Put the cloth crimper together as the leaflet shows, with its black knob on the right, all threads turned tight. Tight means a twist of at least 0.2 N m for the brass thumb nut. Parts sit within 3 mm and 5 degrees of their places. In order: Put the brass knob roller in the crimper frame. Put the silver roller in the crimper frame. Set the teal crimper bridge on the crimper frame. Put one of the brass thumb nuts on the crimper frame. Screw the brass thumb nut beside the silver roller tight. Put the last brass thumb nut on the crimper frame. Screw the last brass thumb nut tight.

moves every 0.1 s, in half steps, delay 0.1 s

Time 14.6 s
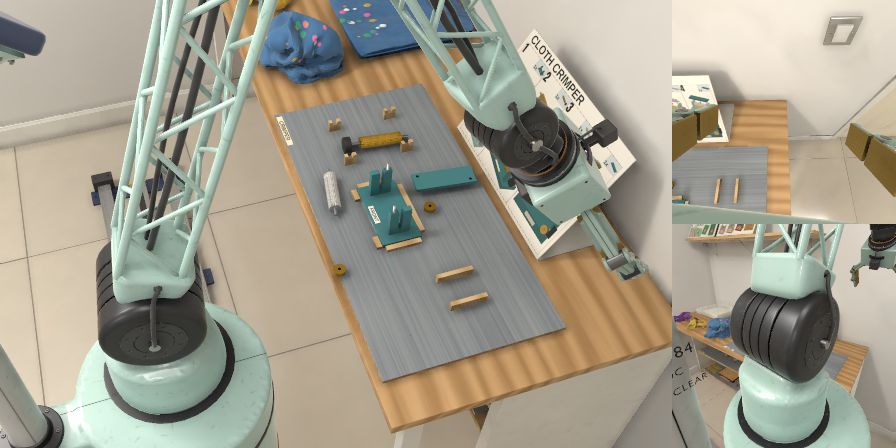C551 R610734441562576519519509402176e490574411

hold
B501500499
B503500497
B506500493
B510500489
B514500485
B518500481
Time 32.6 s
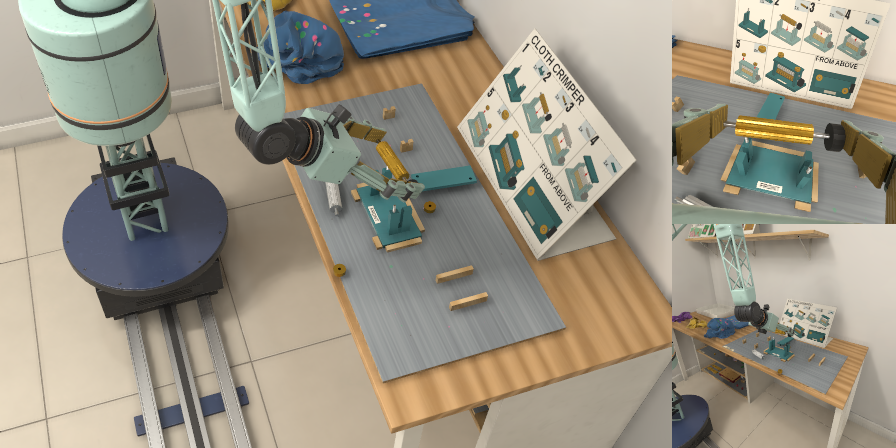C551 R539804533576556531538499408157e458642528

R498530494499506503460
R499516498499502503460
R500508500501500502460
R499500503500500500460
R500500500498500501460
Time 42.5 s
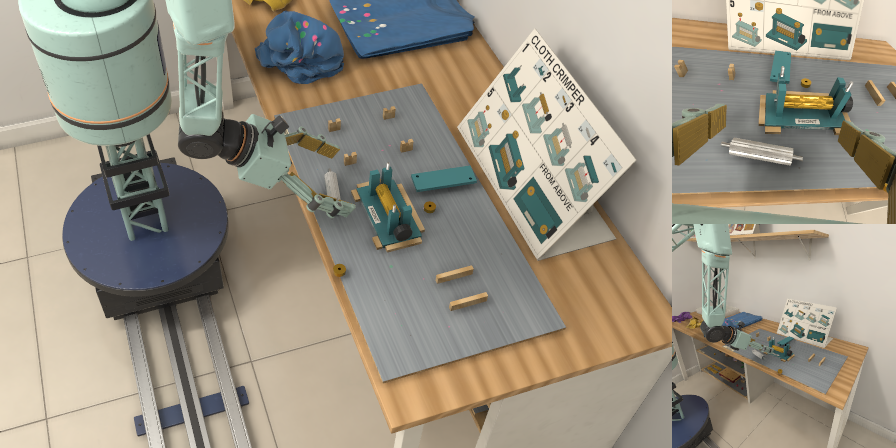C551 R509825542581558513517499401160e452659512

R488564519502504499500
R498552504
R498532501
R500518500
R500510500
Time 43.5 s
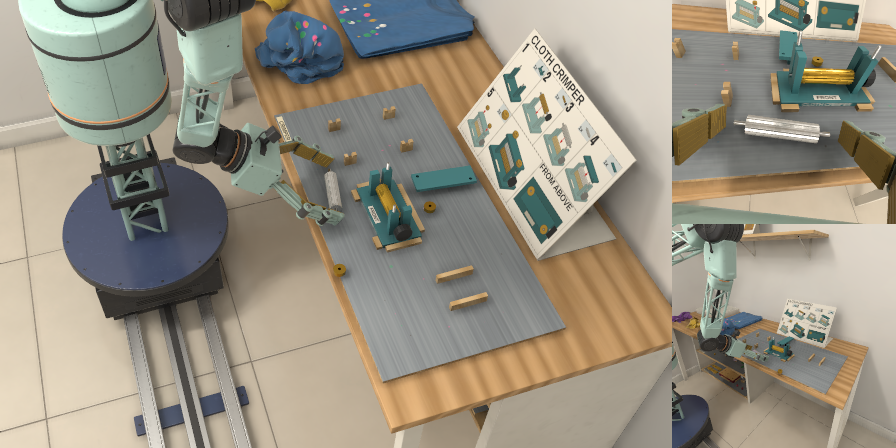C551 R506838546581557511513500401160e457678506

R500500500500500500460
hold
R500500500500500500460
R500500500500500500460
R500500500500500500490
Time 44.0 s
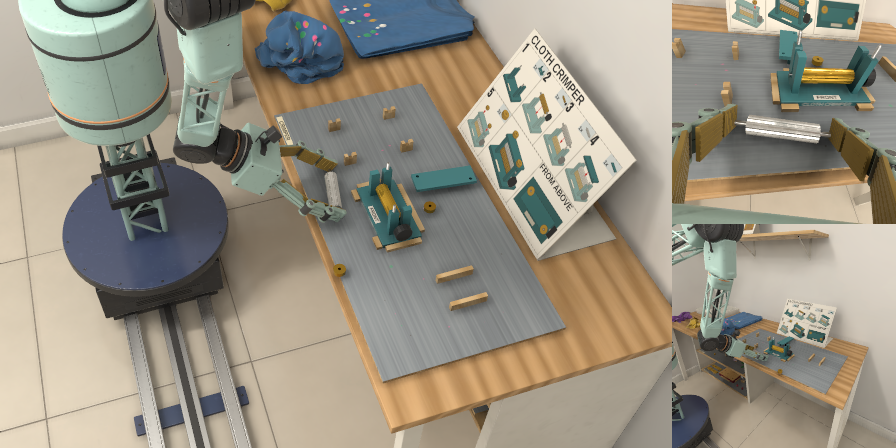C551 R506838546581558511513500401135e457677507

R500500500500500500490
R500500500500500500490
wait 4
R500494500
R500486500
R500466500
R504444500500498500500
R519418493500492500500
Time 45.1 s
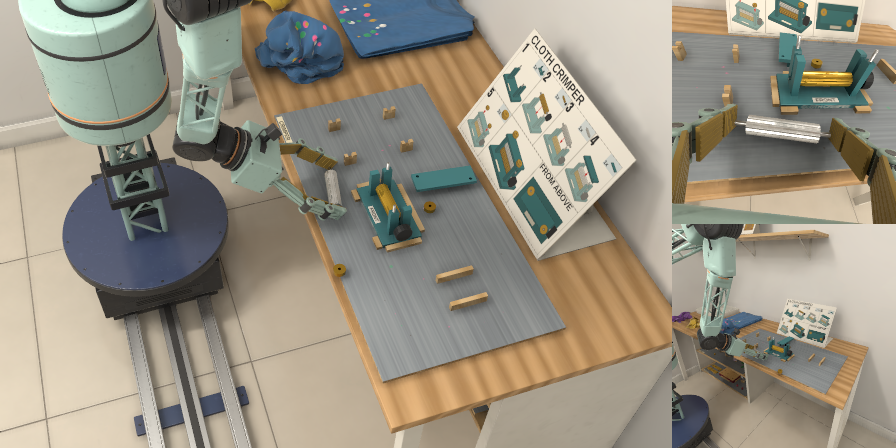C551 R506835546581557511513500401135e457674508

R537402484500486500500
R559406474500484500500
R577422465500484500500
R589448460499484498500
R589466460499486498500
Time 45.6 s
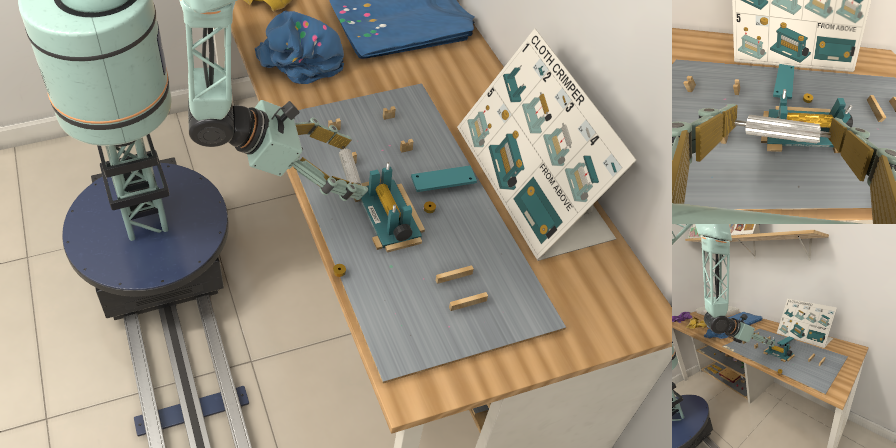C551 R517814542579558520524501403135e454647521

R576482466500492496500
R561496473498496497500
R540502482
R526504488
hold
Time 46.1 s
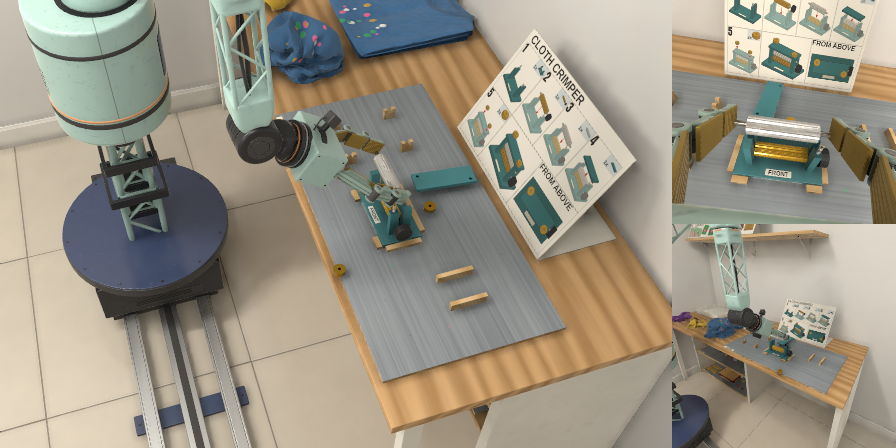C551 R535810534577558527533500406135e458644526

R502502499
hold
hold
R501508502
R501516502
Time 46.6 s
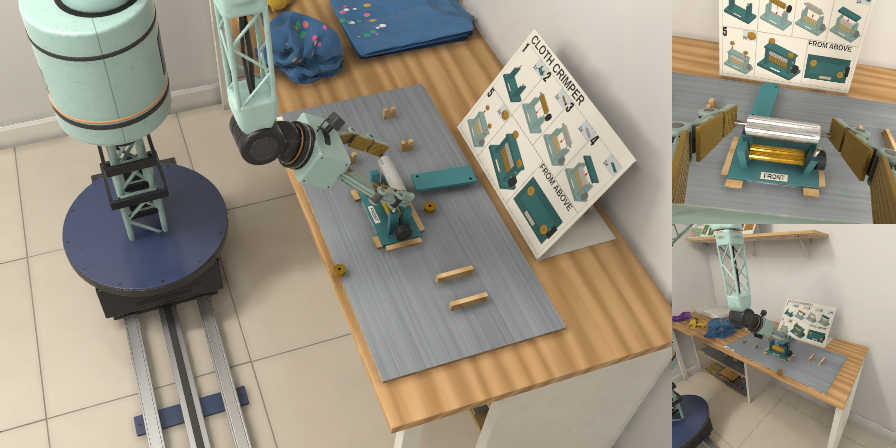C551 R536811533578558526532500405135e459645526

R501532502502500499500
R501544502
R501552502
R498552501
R497540499
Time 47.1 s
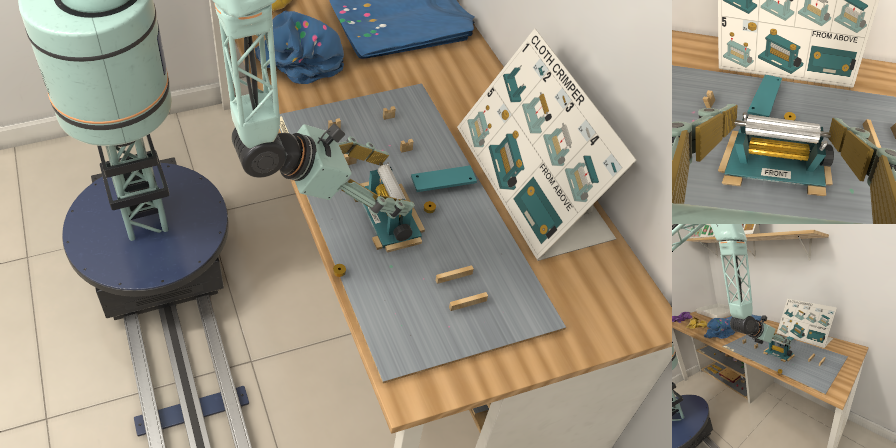C551 R537819534578557527532501405135e462654522

R500528500
R501516502
R500508500
hold
hold
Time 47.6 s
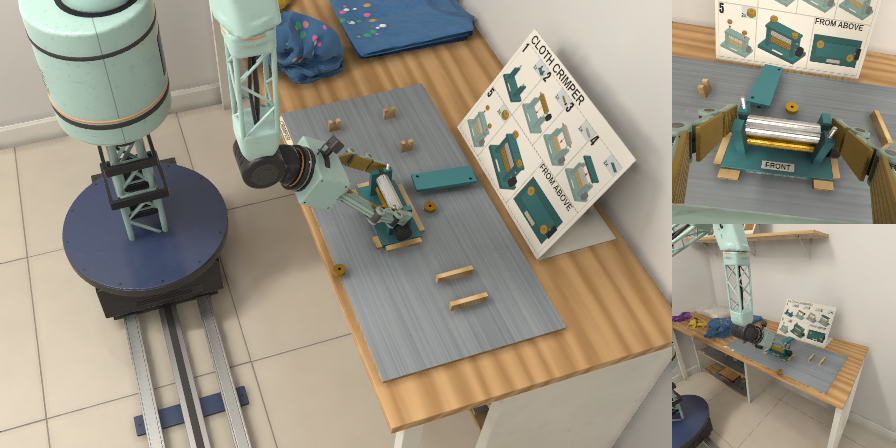C551 R537826534578557526532500405135e464660520

hold
R500502500503500501521
hold
hold
hold
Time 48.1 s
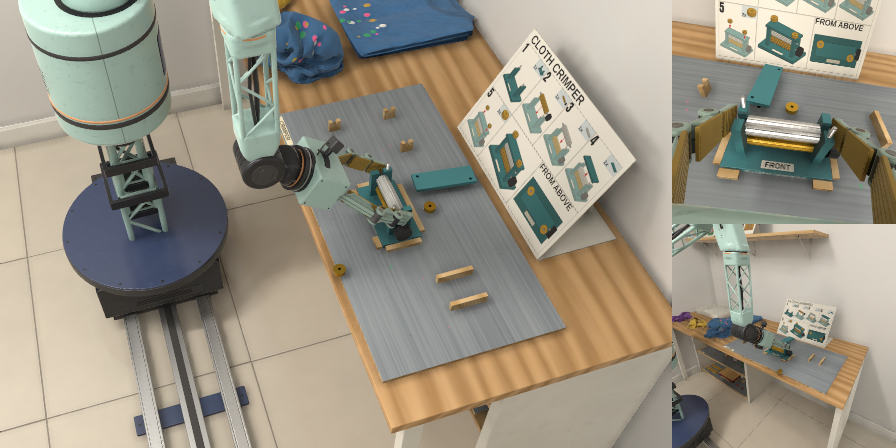C551 R537826534578557526532500405140e464660520

R500500500500500500500
hold
R497496499
R492492498
R481486493
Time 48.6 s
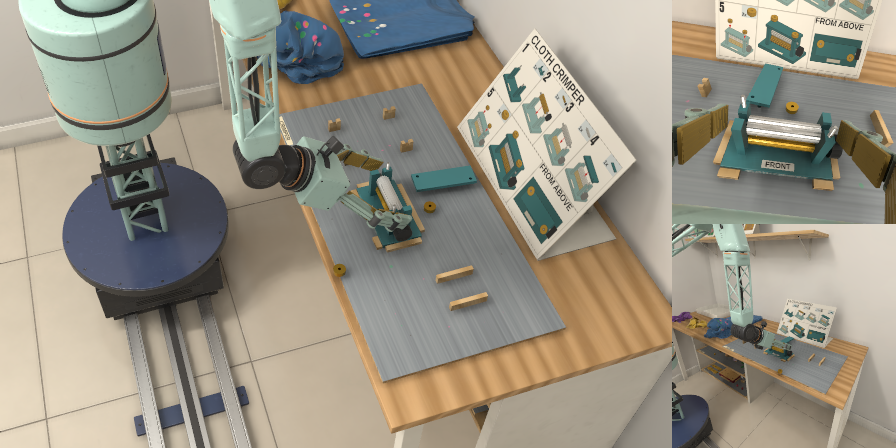C551 R536826534578557526532500405156e464660520

R469478489
R457470485
R449464483
R453466485
R465474489
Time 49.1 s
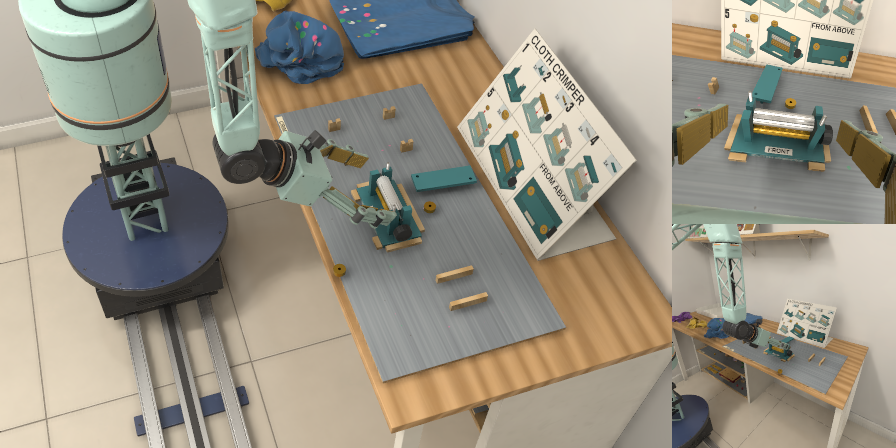C551 R527819530578557526531500405156e456654518

R482486495
R493494497
hold
hold
R508492505500500500460
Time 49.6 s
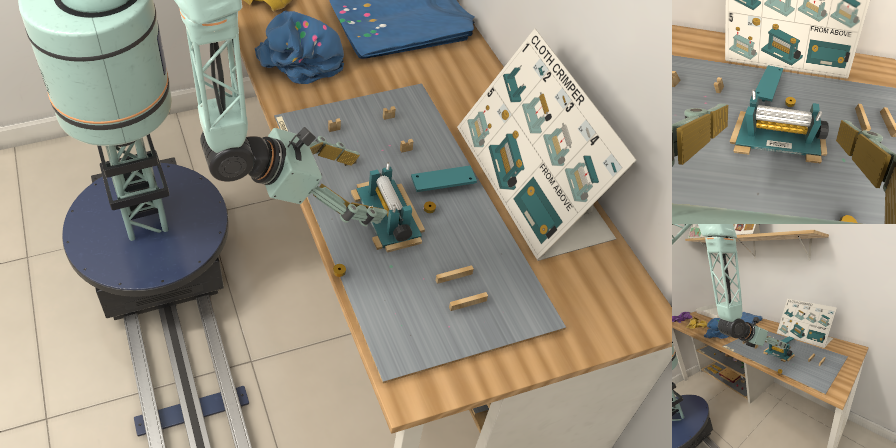C551 R523816529578557526532500405156e451651517

R516478511500500500460
R534458521498502504460
R550442530498504508460
R571436545498506511460
R584444551496508512460
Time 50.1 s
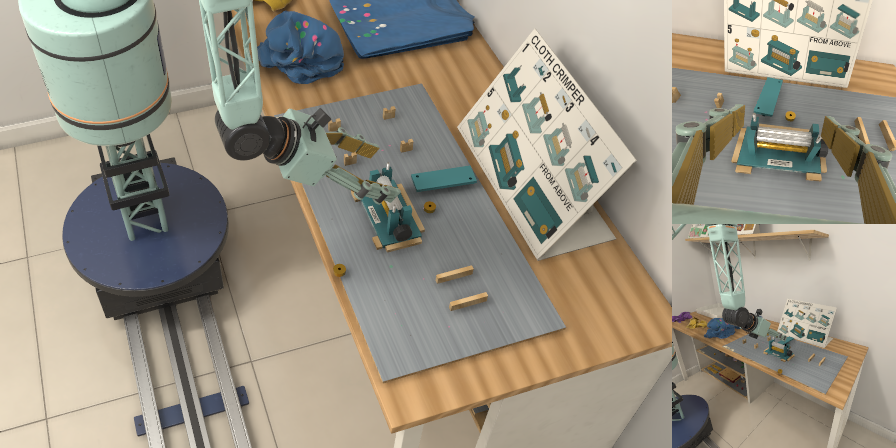C551 R533805535576561524530501404102e457638530

R594472559496508512470
R595500560496508512500
R586538554498508511500
R573560544496508509500
R551570532497506507500
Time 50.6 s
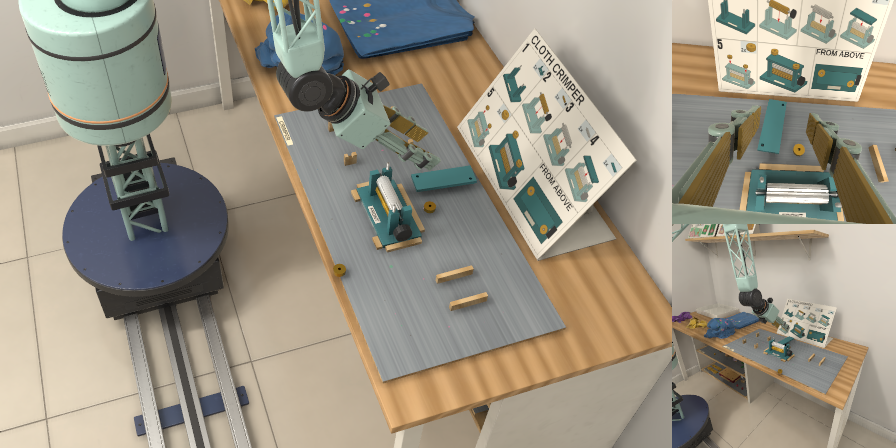C551 R554806548570569518524501403072e471632549

R534562521498504504500
R519544512
R510528505
R504516502
hold
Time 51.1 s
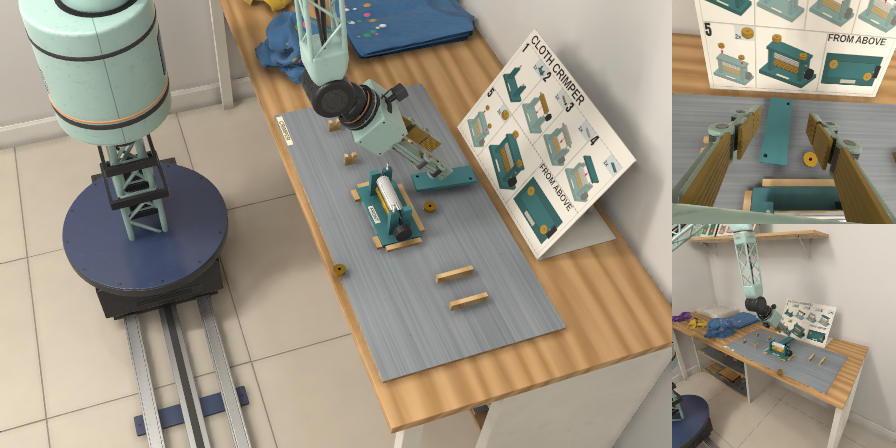C551 R561818553569571516522501402072e483642553

hold
hold
R503510501
R508522505
R524540511498502501500
R535552518
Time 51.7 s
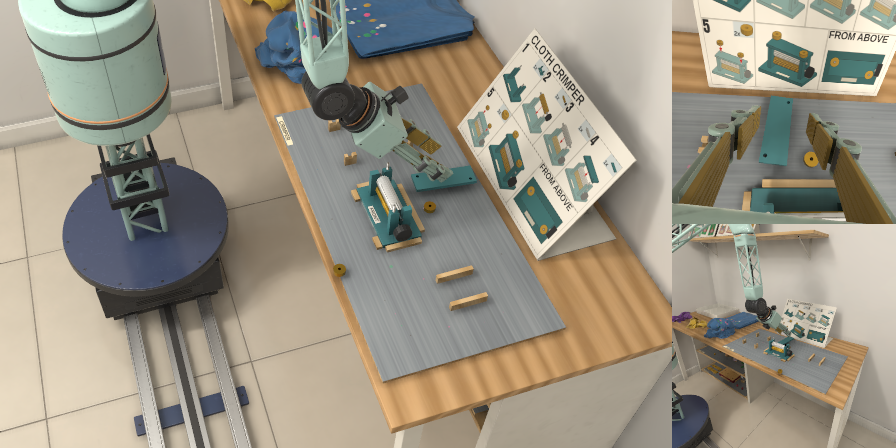C551 R561820553569571516522501402072e485645553

R531556518
R518550510
R504538502
R500530500
R500520500
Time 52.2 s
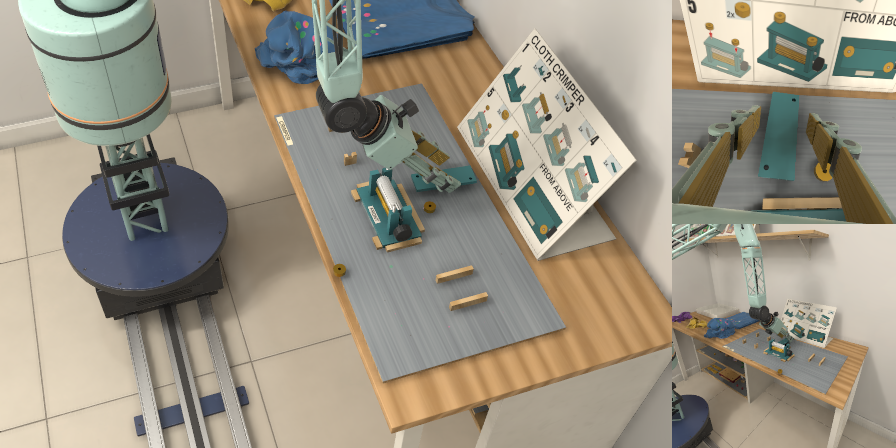C551 R567833556569571515521500402072e493656554

R500510500
R500506500
hold
hold
hold
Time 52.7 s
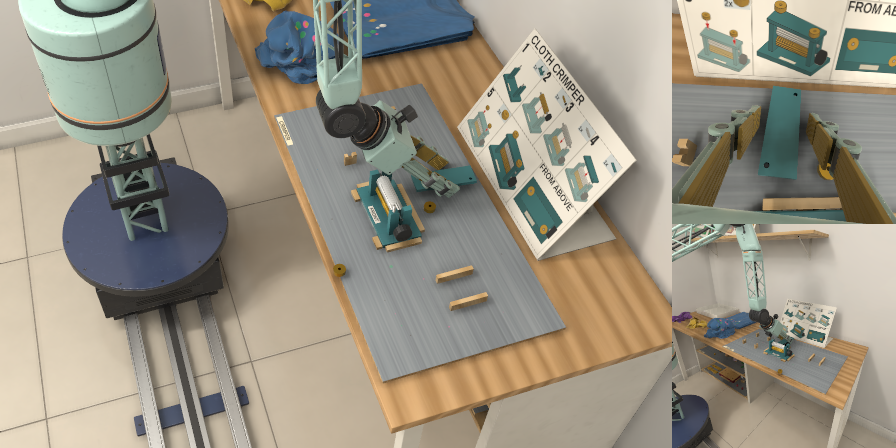C551 R567836556569571515521500402072e494659553

R500500500500500500460
R500500500500500500460
R500500500500500500460
R500500500500500500460
R500500500500500500460
R500500500500500500490
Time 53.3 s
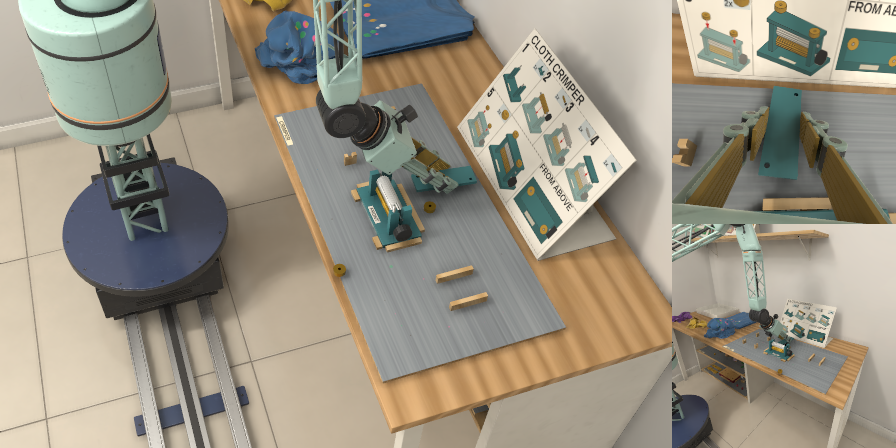C551 R567836556569571515521500402047e494659553

R500500500500500500490
R500500500500500500490
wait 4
R500492500
R500484500499498498500
R500462500496490498500
R499444498492478495500
R497440499489458493500
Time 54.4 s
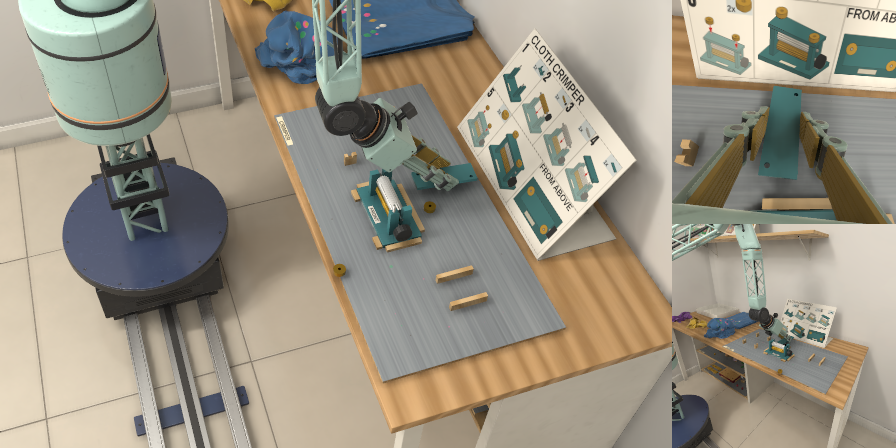C551 R567832556569570515523498403047e493656554

R494450499483442492500
R496462498477432491500
R493466497475428490500
R492470495471428492500
R492472495469428492500
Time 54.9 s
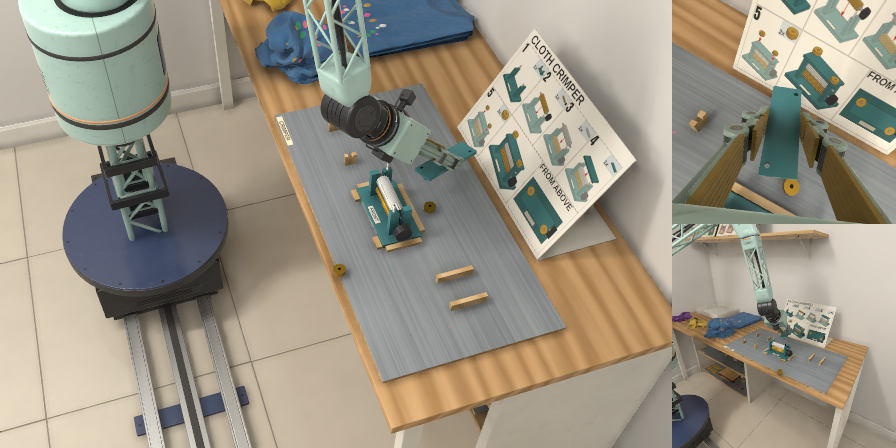C551 R566820556561571535565480427047e485649549

R491470494465426494500
R490470492462426496500
R490472492460426500500
R489474493458426501500
R489474493457424503500
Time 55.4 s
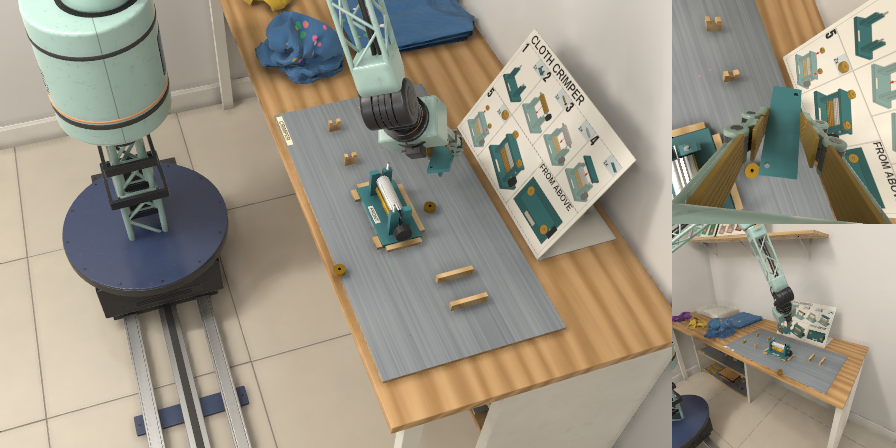C551 R564813554538581545592463490047e483643553

R487474491458424505500
R487476491458424508500
R487476491456424509500
R485476491455424512500
R484478489455424514500
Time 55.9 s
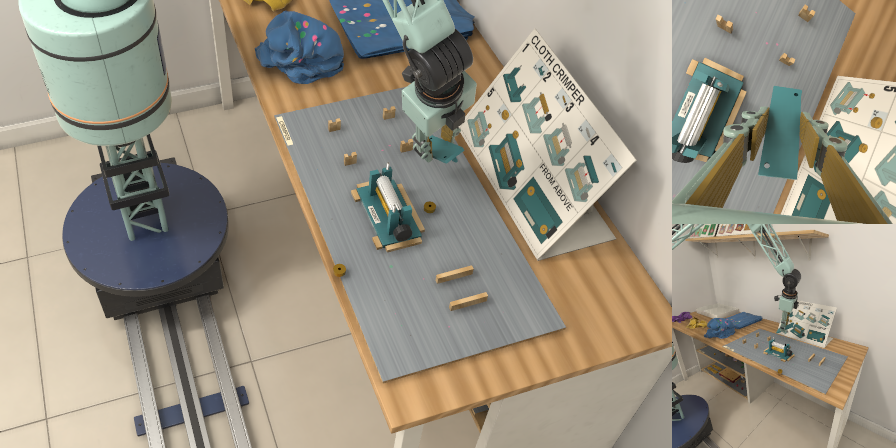C551 R560806552506596526571477566047e488635571

R483480487457424518500
R483480487458424520500
R481482486459424521500
R480484487460424523500
R479484485461424525500
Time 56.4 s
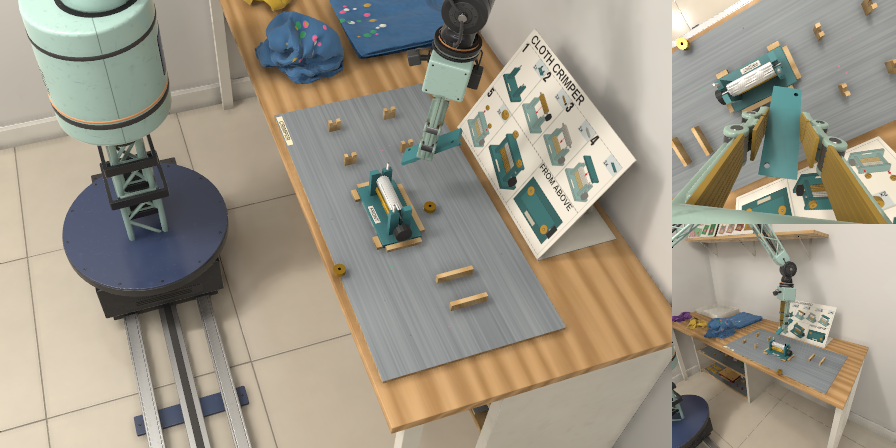C551 R555802549488599493521510597047e492631586

R479488485462424529500
R477492486464424530500
R477494486465424531500
R476494484470426531500
R477498486471426533500
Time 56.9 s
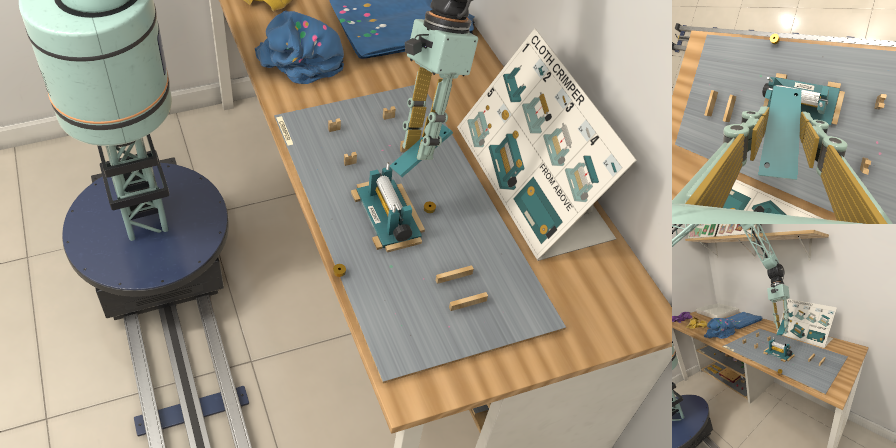C551 R550799544485587454452534581047e496629601

R474504486475428535500
R475506487476428534500
R476508484481428533500
R476510484484430531500
R474516486489432531500
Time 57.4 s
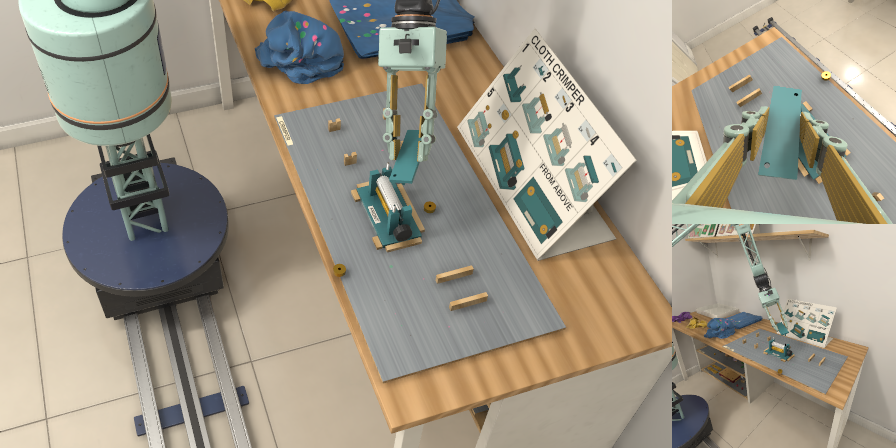C551 R544800540501573431407526526047e498629608

R475520487490436530500
R475524487494448525500
R478524488497460518500
R481524488500476514500
R486520492501488509500
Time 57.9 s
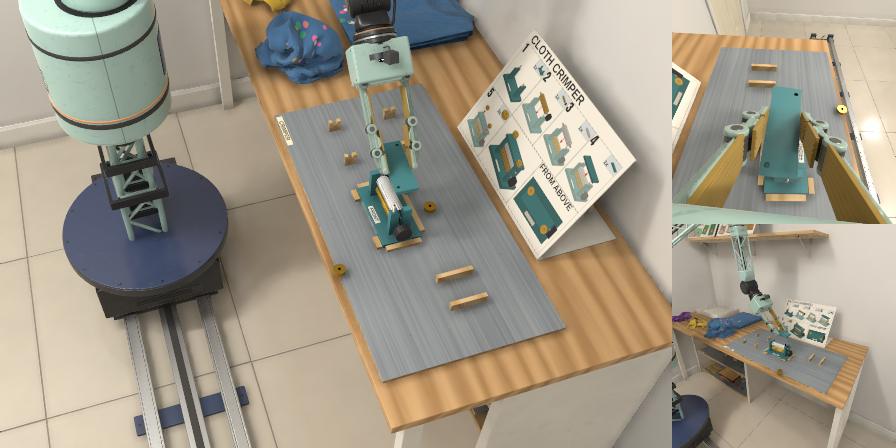C551 R538805536521570431404504474047e497630601

R492512495500496504500
R496504498
hold
hold
R500506500
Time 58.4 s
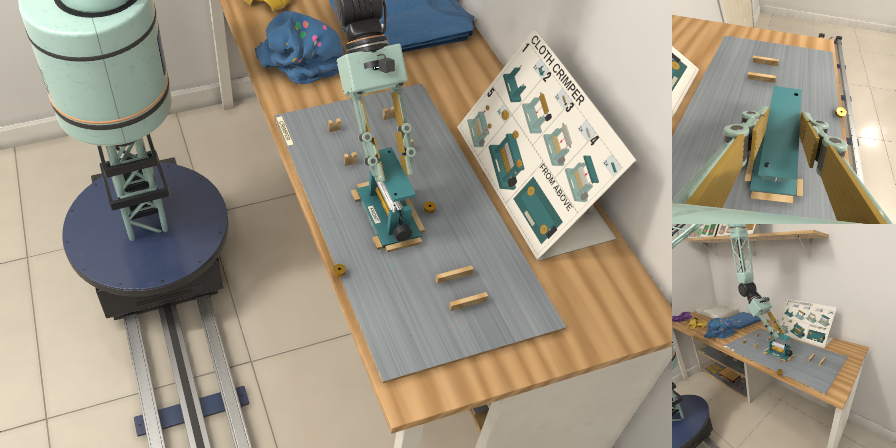C551 R536808535522571433405500468047e498632598

R500514500
R500524500
R500530500
R500526500
R500520500502500499500
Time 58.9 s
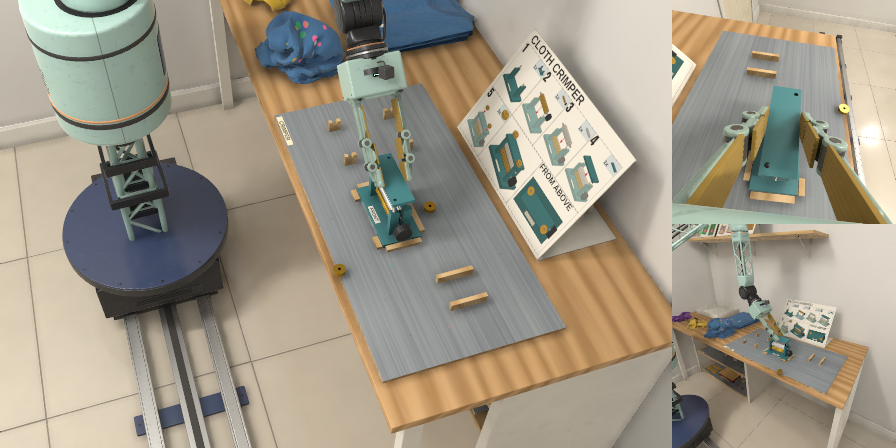C551 R536813535522570433405500468047e500636597

R500512500
R500508500
hold
hold
hold
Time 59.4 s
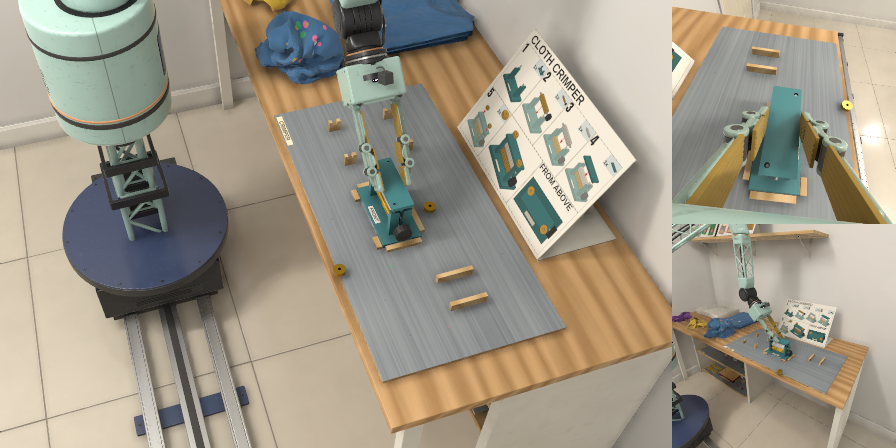C551 R536815535523571433405500468047e502638596

R500504500
R500508500
R500516500
R500518500
R501514502
R501508502
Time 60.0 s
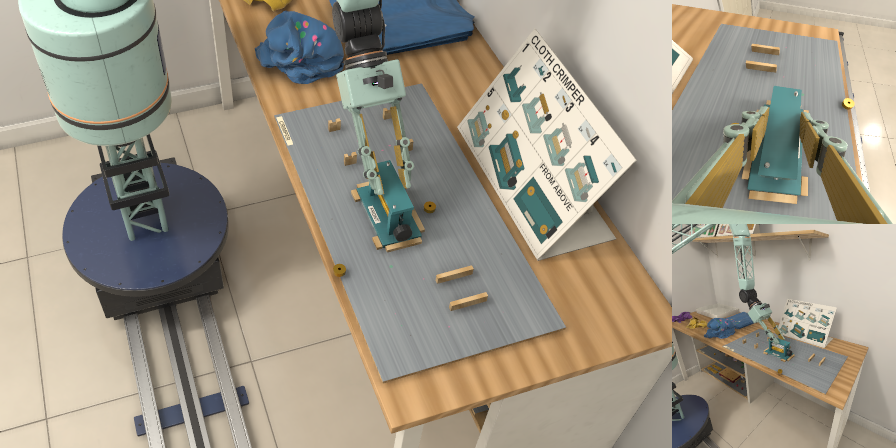C551 R536818535522571433405500469047e504641596

hold
R500502500
hold
hold
R500502500500500500521
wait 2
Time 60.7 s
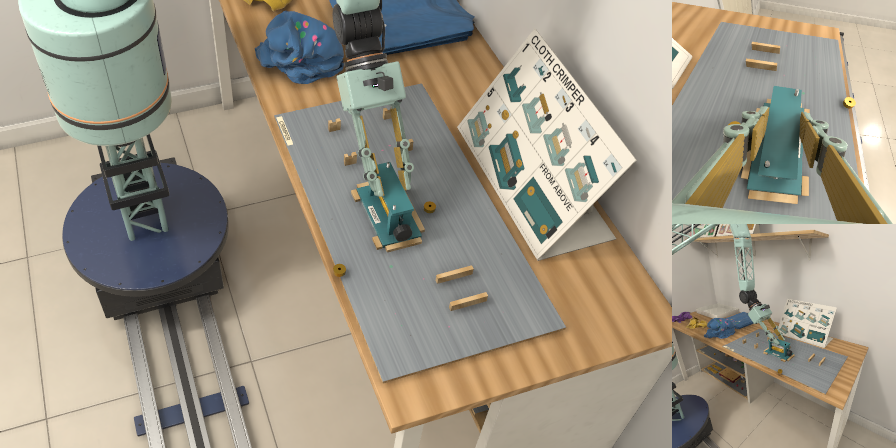C551 R536819535522571433405500468049e504642596

hold
hold
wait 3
R500494500500500500482
R500484500
R500462500
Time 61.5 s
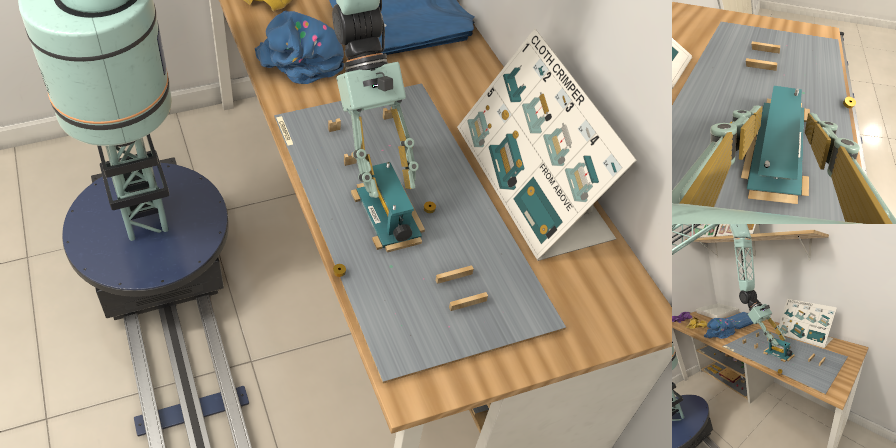C551 R536819535522571433405500468068e504642596

R498442497503502501500
R484432479515510505500
R473434461527518509500
R469458451531520509500
R470482453530520507500
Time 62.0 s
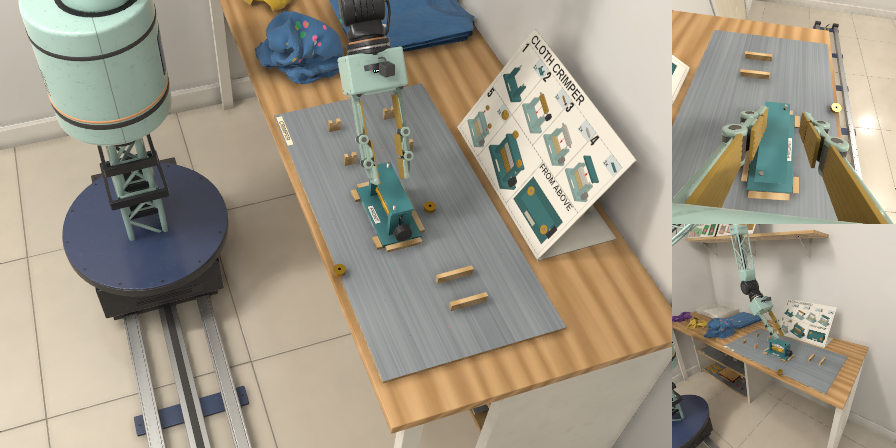C551 R533806531516577438403500474050e492626594

R472502456529518505500
R474504459527516504500
R475508464524516504500
R479512466521514503500
R480514468520514502500
